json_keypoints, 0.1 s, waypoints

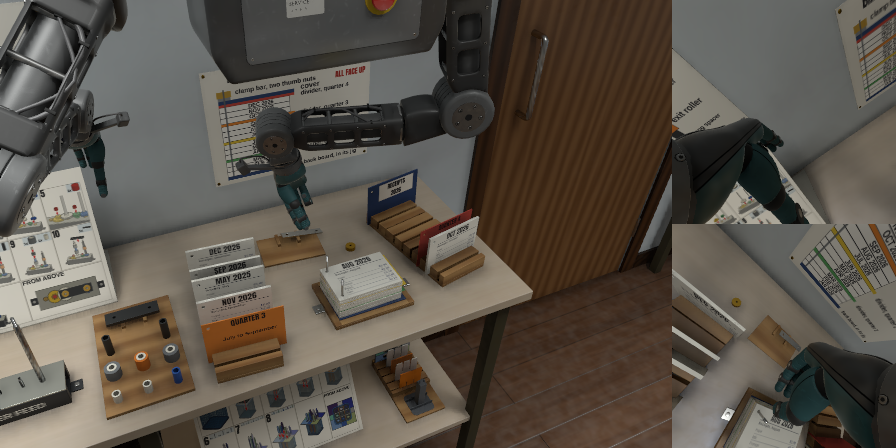R 138 -18 172, -52 -19 -83, 85 -20 -49, 13, tips 15 33 124, 24 61 126, 6 61 125, -10 40 66. L 284 348 295, 0 0 -100, -100 0 0, 96, tips 15 12 123, 21 -106 124, 4 -106 125, -13 -107 122. Base. Camera -777 295 915, 73 -31 -61, -39 -92 0
{"right": {"points": [200.3, 5.3, 271.3, 123.4, -14.3, 179.8, 151.6, -20.9, 163.5], "thumb": [14.5, 32.6, 124.2], "index": [23.6, 60.8, 125.8], "middle": [6.4, 60.9, 125.5], "ring": [-9.9, 40.3, 66.2]}, "left": {"points": [283.9, 347.6, 415.3, 225.8, 347.8, 295.3, 341.8, 347.8, 295.3], "thumb": [15.1, 12.0, 123.1], "index": [21.1, -105.7, 124.2], "middle": [4.0, -106.2, 125.3], "ring": [-12.5, -106.9, 121.5]}, "base": [0.0, 0.0, 0.000]}

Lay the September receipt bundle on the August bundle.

{"right": {"points": [184.4, 39.6, 279.7, 123.5, 23.6, 176.2, 153.8, 18.3, 164.4], "thumb": [14.7, 32.9, 125.0], "ring": [-9.9, 40.3, 66.3]}, "left": {"points": [284.2, 347.4, 415.3, 226.2, 347.4, 295.3, 342.2, 347.4, 295.3]}, "base": [0.2, 0.2, -0.001]}
